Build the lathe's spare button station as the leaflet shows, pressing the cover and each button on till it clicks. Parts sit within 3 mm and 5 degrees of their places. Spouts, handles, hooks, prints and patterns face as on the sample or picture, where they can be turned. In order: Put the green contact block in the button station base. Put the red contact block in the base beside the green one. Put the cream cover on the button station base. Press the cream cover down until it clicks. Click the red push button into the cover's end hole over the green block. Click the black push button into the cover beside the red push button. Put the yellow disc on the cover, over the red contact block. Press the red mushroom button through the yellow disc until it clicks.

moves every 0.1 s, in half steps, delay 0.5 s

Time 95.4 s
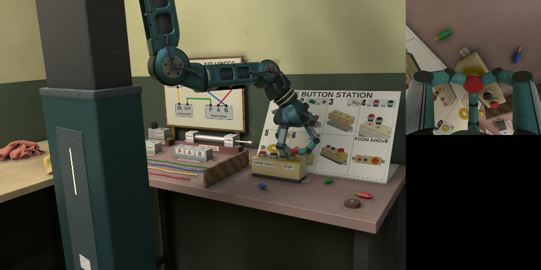C512 R556575507500600505402499517028t500478633i520511633m481511632e478508487

R500506500i500500499m500500499
Rt500498500i501500500m499500500
Rt500498500
Rt500497501i501501501m498501501
Rt500497501
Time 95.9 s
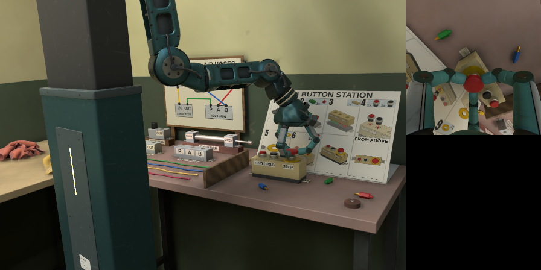C512 R556575507499600505402498517029t500477633i520512633m481511633e478508486

Rt500499500i502501501
hold
hold
R498482501
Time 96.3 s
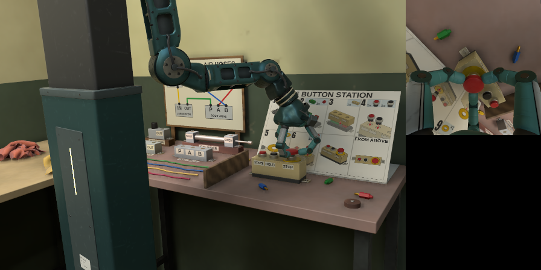C512 R556575507499600505402498517033t500474633i522513633m479512632e477508486

R500462500t500499501i501501501m498501501
R504438492t500498502i502501502m497502502
R511424476t500498502m497502502
R519440449t500498502m497501502
R525468429i501501501
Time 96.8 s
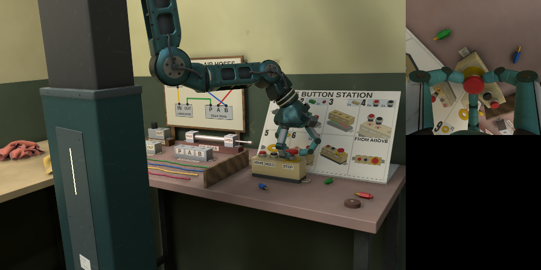C512 R556576507499600505402498518036t500473633i523514634m478513633e478508487

R524488434
R517496453
R508500476
hold
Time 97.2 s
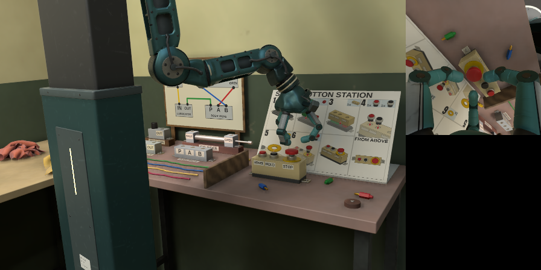C512 R557563504499600505402498518041t500471635i525514635m476514635e477508486

hold
hold
hold
hold
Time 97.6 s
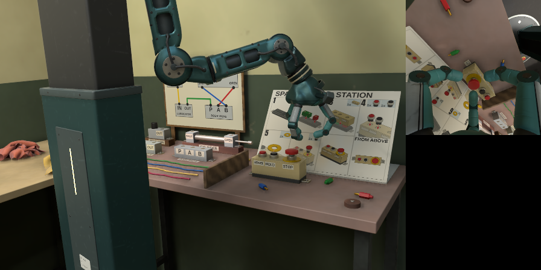C512 R562559492498600505402498517043t500470636i526515636m474515636e480508486

hold
hold
hold
hold
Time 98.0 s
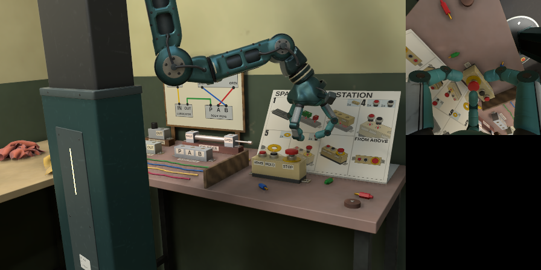C512 R562559491499600505402498518043t500470636i526515636m474515636e480508485

hold
hold
hold
hold
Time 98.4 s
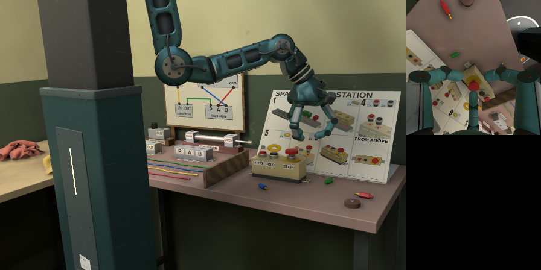C512 R562559491499600505402498518043t500470636i526515636m474515636e480508485

hold
hold
hold
hold
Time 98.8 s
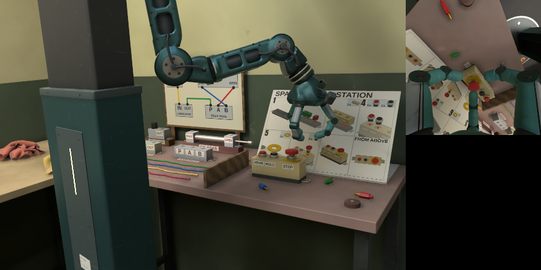C512 R562559491499600505402498518043t500470636i526515636m474515636e480508485

done
